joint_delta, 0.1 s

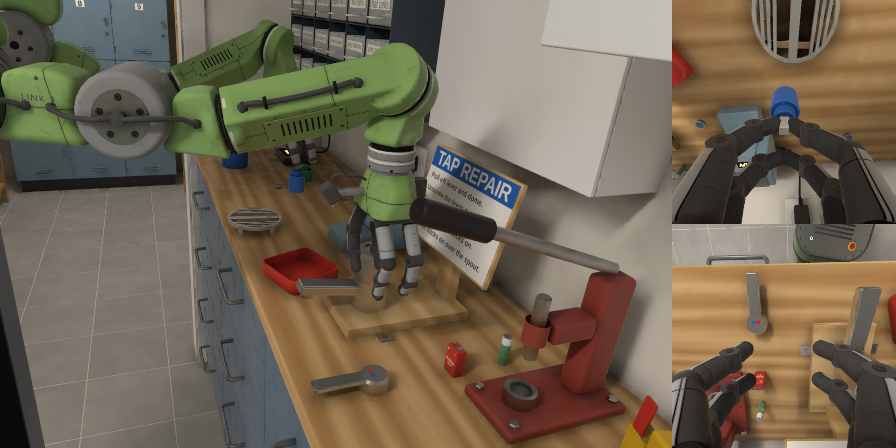R joints 3 0 75 30 132 131 29, 559 -221 145, 1 0 -100, -19 98 0, 58, tips 19 -38 147, 18 37 146, -18 37 146, -18 -38 147. L joints 12 -29 77 67 141 122 40, 508 277 159, 29 2 -96, -6 100 0, 4, tips 18 10 146, 18 -10 146, -18 -5 145, -18 5 145. Torso joints 847. Base. Camera 379 -820 477, 17 90 -39, 98 -16 6

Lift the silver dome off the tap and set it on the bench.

R454538524469459561505501i500501500m500500500r500499499 L500500500500500500500496t500479489i500532480m500527483r500473483 B500500500
